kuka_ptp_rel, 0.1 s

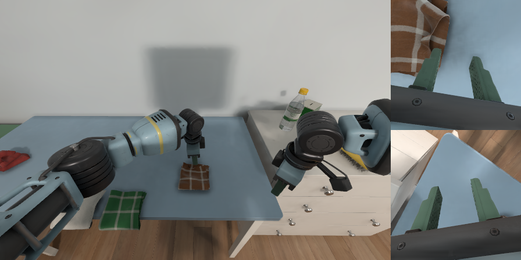R joints 136 54 -118 123 95 -75 19, 420 -249 933, 0 1 -100, -71 70 1, 40. L joints 100 3 -85 54 75 -80 -37, 608 1 832, 6 -7 -100, 100 2 6, 40. Torso joints 422. Base. Head 0 40. Camera 191 0 1340, 77 0 -64, 0 -100 0

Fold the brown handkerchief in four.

R: PTP_REL {A1 -0.01, A2 0.05, A3 -0.01, A4 -0.01, A5 -0.01, A6 0.01, A7 -0.06}
L: PTP_REL {A1 0.51, A2 0.47, A3 0.35, A4 1.25, A5 0.14, A6 -0.83, A7 0.66}
